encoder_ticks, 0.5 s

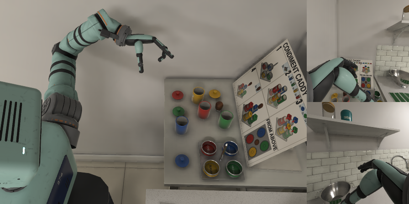R joints 9 131 22 139 -152 55 -39, 461 -206 347, 68 53 -51, 72 -58 37, 81, tips 13 -10 103, 18 89 104, 3 89 105. L joints -40 73 93 131 125 -69 85, 315 375 363, 51 -63 -58, -86 -45 -25, 69, tips 13 10 103, 15 -89 104, 4 -54 95. Torso joints 245. Base. Camera 387 -188 874, -9 63 -77, 99 13 -2
2146,3536,2303,3628,320,2678,1599,81,13,-10,103,18,89,104,3,89,105,1591,2884,3103,3541,3471,1268,3016,69,13,10,103,15,-89,104,4,-54,95,245,0,0,2048

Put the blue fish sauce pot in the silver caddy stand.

2147,3536,2303,3628,320,2678,1599,81,13,-10,103,18,89,104,3,89,105,1591,2884,3103,3541,3471,1268,3016,60,13,10,103,13,-89,104,5,-37,63,245,0,0,2048
